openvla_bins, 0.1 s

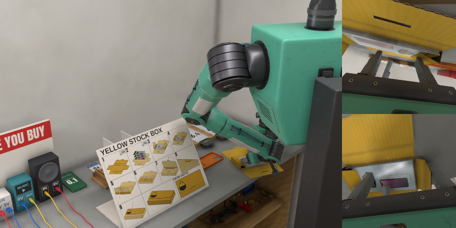R 414 169 1843, -11 93 34, 92 -3 38, 110. L 356 198 1784, -26 23 94, -92 22 -31, 70. Base. Camera 926, -1 -92 -40

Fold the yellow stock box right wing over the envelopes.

126 127 127 128 128 128 255 128 128 128 128 128 128 161 128 128 128
